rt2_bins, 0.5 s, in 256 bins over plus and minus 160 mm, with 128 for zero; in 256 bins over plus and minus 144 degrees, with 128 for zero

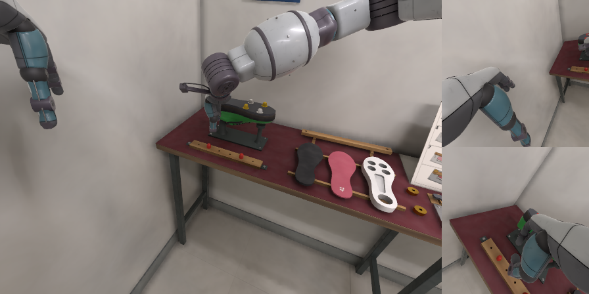R 681 -140 107, -1 -2 -100, 86 -51 0, 13, tips 24 34 133, 26 82 135, 9 54 93. L 537 269 337, 0 0 -100, -100 0 0, 119, tips 21 13 152, 30 -130 154, 6 -130 154. Base. Camera 86 195 497, 69 -43 -58, -50 -86 4

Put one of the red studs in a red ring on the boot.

0 128 130 84 128 128 128 227 128 128 128 128 128 128 128 128 128 128 128 128 128 128 128 0 128 128 128 128 128 128 128 128 128 128 128 128
